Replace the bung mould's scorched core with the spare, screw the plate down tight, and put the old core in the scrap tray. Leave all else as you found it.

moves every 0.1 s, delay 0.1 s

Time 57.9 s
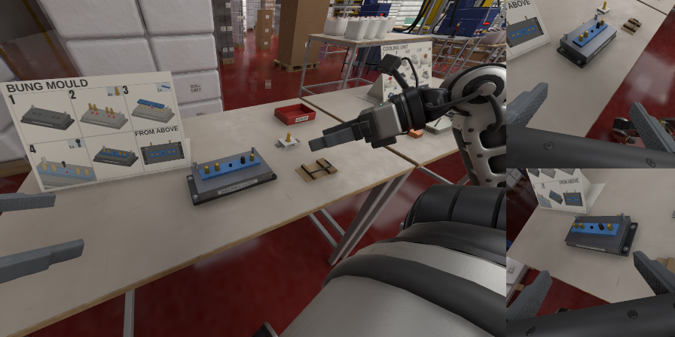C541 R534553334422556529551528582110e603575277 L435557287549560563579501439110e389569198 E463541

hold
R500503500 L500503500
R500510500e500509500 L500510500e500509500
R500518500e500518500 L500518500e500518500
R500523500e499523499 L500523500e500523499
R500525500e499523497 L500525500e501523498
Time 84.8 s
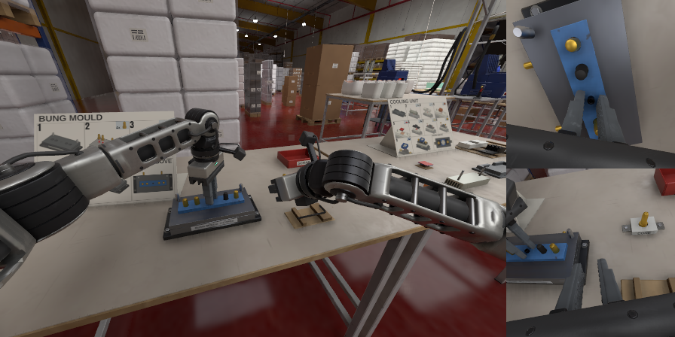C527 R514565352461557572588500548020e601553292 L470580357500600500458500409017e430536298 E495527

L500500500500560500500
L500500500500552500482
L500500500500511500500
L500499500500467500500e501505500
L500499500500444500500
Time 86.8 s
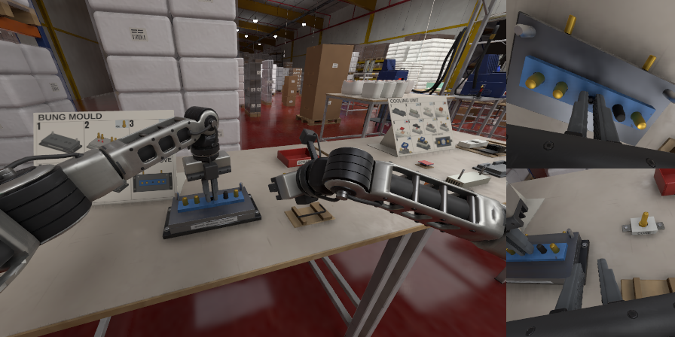C527 R514564352461557572588500548020e601553292 L470579357500600500576500565009e431538298 E495527

R500500500 L499500501500440500500
L499500501500440500500
L499500501500440500500
L499500501500444500500
L499500501500464500500
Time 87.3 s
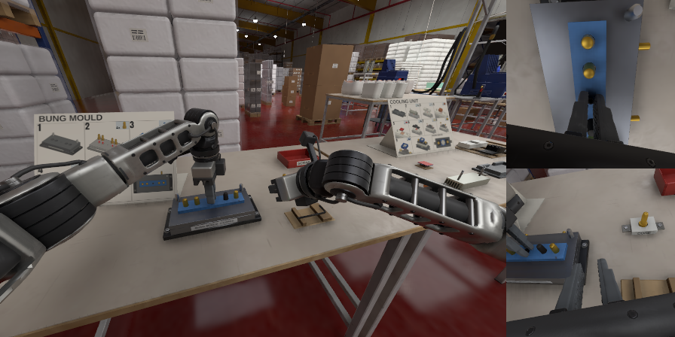C527 R514565352461557572588500548020e601554292 L470580357500600500477500597009e431541298 E495527

hold
hold
L499500501500500501500
hold
hold
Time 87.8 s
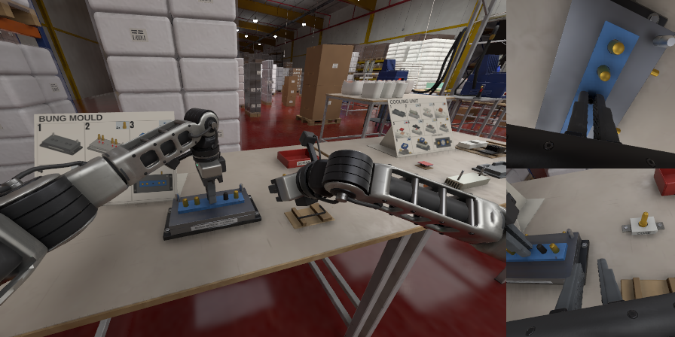C527 R514565352461557572588500548020e601554292 L470580357500600500456500590009e431541298 E495527

L499500501501525500510
L499500501501550500508
L499500501500560500500
L500500500500561500500
L501500500500560500500
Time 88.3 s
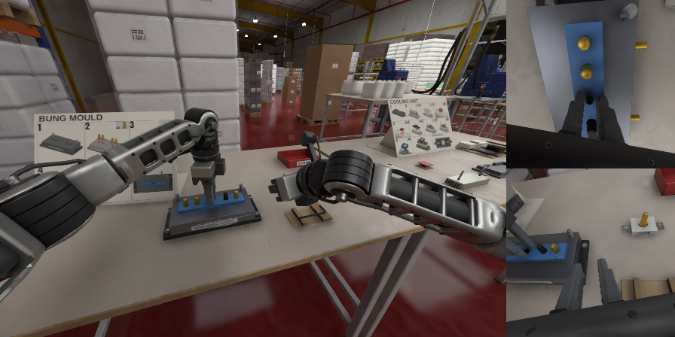C527 R514565352461557572588500548020e601554292 L469580357500600500523500597017e431539298 E495527

L500500499500560500500
L500500500501560500500
L500500500501560500500
L500500500500560500500
L500500500500560500500
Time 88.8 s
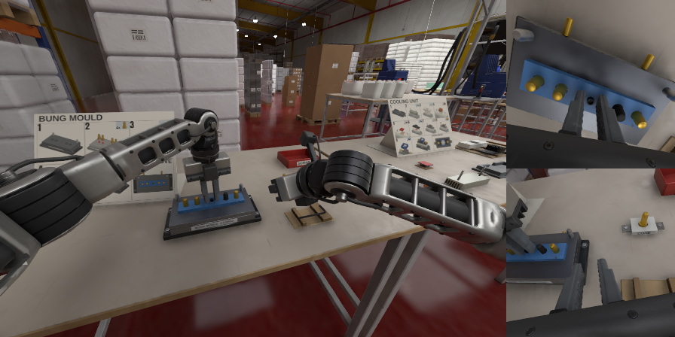C527 R514565352461557572588500548020e601554292 L470580357500600500598500522017e430538298 E495527

L500500500500560500500
L500500500500560500500
L500500500501560500500
L500500500501560500500
L500500500500560500500
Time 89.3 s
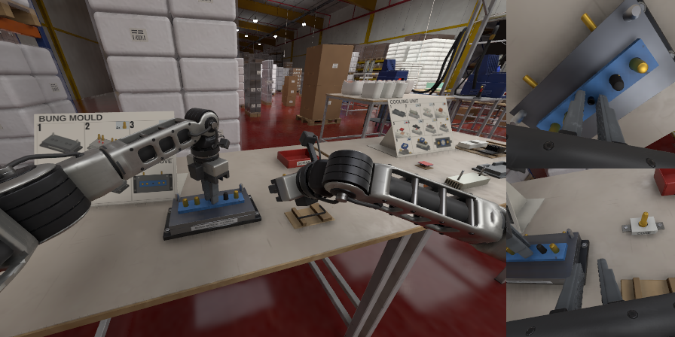C527 R514565352461557572588500548020e601554292 L470580357500600500563500422017e430537298 E495527

L500500500500560500500
L500500500500560500500
L500500500500560500500
L500500500500560500500
L500500500500560500500e501502500
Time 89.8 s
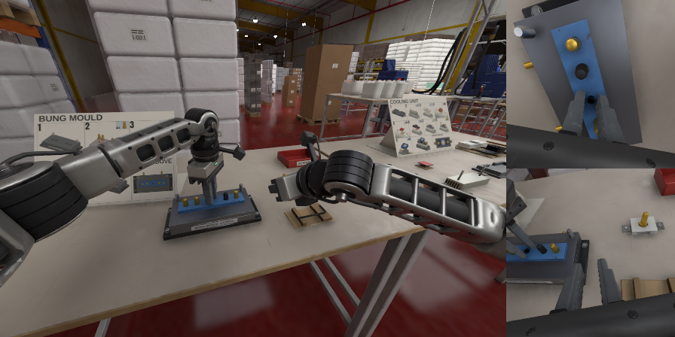C527 R514565352461557572588500548020e601554292 L470580357500600500458500409017e430536298 E495527

Re501499500 L500500500500560500500
L500500500500552500483
L500499500500511500500
L500501500500466500500
L500501500500444500500
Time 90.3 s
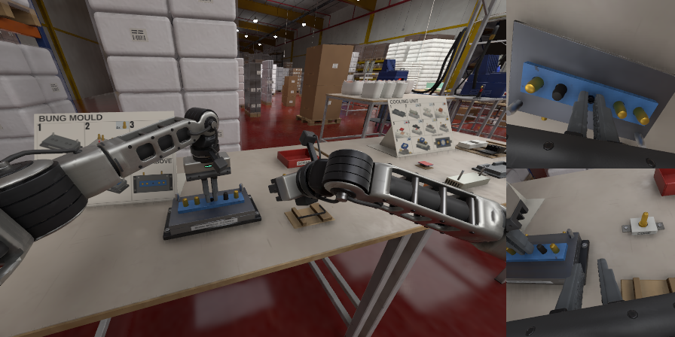C527 R514565352461557572588500548020e601553292 L470579357500600500413500451009e430535298 E495527

L500501500500440500500
L500501500500440500500
L500501500500440500500e500505500
L500501501500440500500
L500501501500440500500
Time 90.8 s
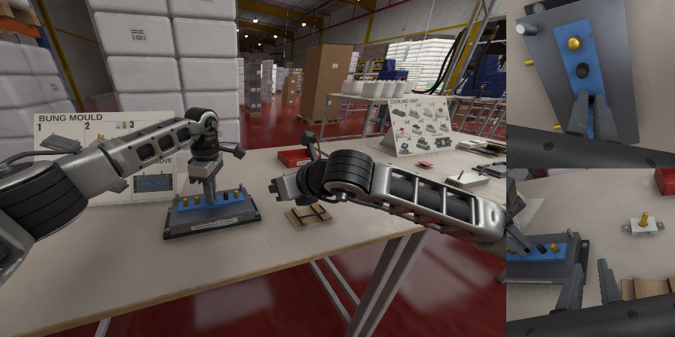C527 R514565352461557572588500548020e601553292 L469579357500600500505500400009e430537298 E495527

L500501501500440500500
L500501501500440500500
L500501501501440500500
L500501501501440500500
L500501501500440500500
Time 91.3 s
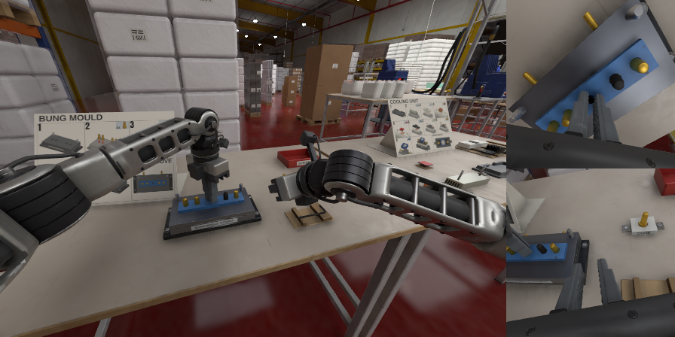C527 R514565352461557572588500548020e601553292 L470579357500600500592500460009e430537298 E495527

L500501501500440500500
L500501502500440500500
L500501502500439500500
L499501501500439500500
L499501501500440500500e501506500
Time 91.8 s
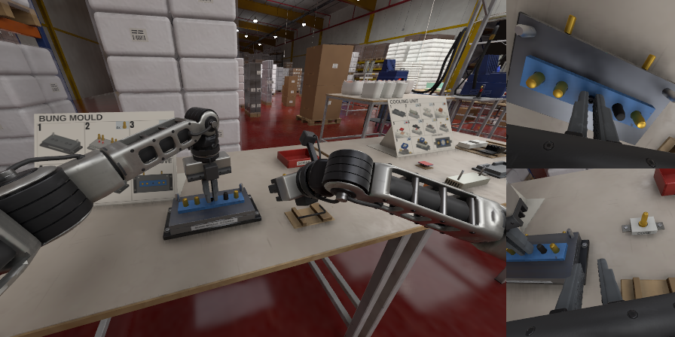C527 R514565352461557572588500548020e601553292 L470579357500600500576500565008e430538298 E495527

L499501501500440500500
L499501501500440500500
L499501501500440501500
L499501501500444501500
L499501501500464500500
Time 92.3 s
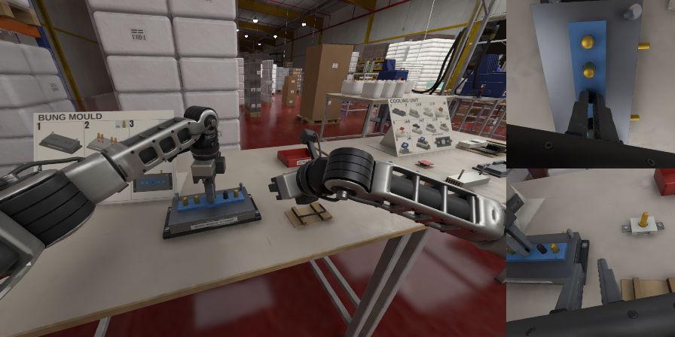C527 R514564352461557572588500548020e601553292 L470578357500600500477500597008e431539298 E495527

hold
L499501501500498500500
hold
L500500500
hold
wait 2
